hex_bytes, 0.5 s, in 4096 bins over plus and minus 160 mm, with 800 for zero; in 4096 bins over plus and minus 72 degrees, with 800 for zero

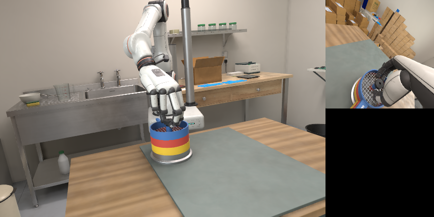R 1 239 760, -1 100 1, 57 1 -82, 43, tips 21 34 177, 34 98 178, 9 98 178, -14 57 94, -30 56 85. Base. Camera 379, -2 25 97, 100 8 0

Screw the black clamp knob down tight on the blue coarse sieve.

7ED80D7FF7FF7F6329B00800800800800800800800800800800800800800800800800800800
